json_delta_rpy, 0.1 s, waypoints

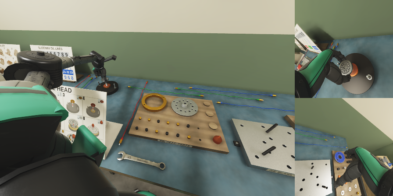R 662 -299 300, 1 0 -100, 99 -17 1, 96, tips 15 -12 123, 21 106 124, 4 106 125, -13 107 122, -28 104 102. L 446 759 95, -1 -2 -100, -35 -94 2, 48, tips 15 -15 124, 24 -78 126, 7 -77 125, -10 -42 56, -22 -42 51. Base. Head 38 39. Camera 88 54 517, 58 48 -65, 62 -79 -3

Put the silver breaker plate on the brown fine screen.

{"right": {"position": {"x": 0.0, "y": -0.9, "z": -0.3}, "rotation": {"roll": -0.3, "pitch": -0.2, "yaw": 0.3}, "thumb": {"thumb_x": -0.1, "thumb_y": 0.1, "thumb_z": 0.0}, "index": {"index_x": 0.0, "index_y": -0.1, "index_z": 0.0}, "ring": {"ring_x": 0.0, "ring_y": -0.1, "ring_z": 0.0}, "little": {"little_x": 0.0, "little_y": -0.1, "little_z": 0.0}}, "left": {"position": {"x": 0.7, "y": -0.6, "z": -12.3}, "rotation": {"roll": 0.1, "pitch": 0.0, "yaw": 0.0}, "grip": 0.35, "thumb": {"thumb_x": 0.8, "thumb_y": -17.0, "thumb_z": -2.8}, "index": {"index_x": -1.1, "index_y": 9.1, "index_z": -1.2}, "middle": {"middle_x": -0.1, "middle_y": 8.9, "middle_z": -2.1}, "ring": {"ring_x": 0.5, "ring_y": 1.2, "ring_z": 1.0}, "little": {"little_x": 0.5, "little_y": 0.4, "little_z": 0.3}}, "base": {"forward": -0.1, "left": 0.1, "turn_left": 0.0}, "head": {"pan": -1.0, "tilt": 0.2}}
